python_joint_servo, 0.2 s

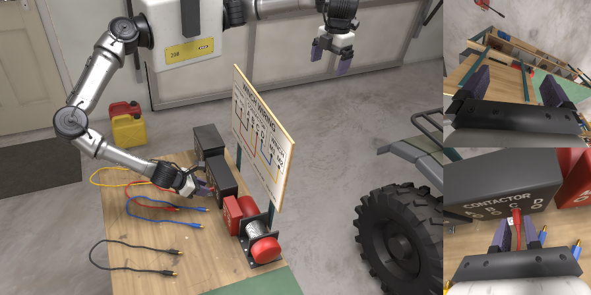R joints 57 51 -94 96 -67 26 -63, 482 -164 66, 15 74 -65, 98 -20 0, 26. L joints 112 37 -92 82 -74 101 -41, 578 225 507, 3 -2 -100, 100 5 3, 94. Torso joints 480. Base. Camera 1232 -548 1026, -63 39 -67, 51 86 1
right.servo_j([0.995, 0.882, -1.641, 1.679, -1.171, 0.451, -1.108])
right.gripper.move(0.026)
left.servo_j([1.953, 0.649, -1.605, 1.429, -1.295, 1.770, -0.717])
left.gripper.move(0.094)
torso.move(0.480)
base.move(0.000, 0.000, 0.000)

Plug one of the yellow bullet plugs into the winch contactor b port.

right.servo_j([1.022, 0.940, -1.644, 1.744, -1.181, 0.465, -1.080])
left.servo_j([1.953, 0.649, -1.605, 1.430, -1.295, 1.770, -0.716])
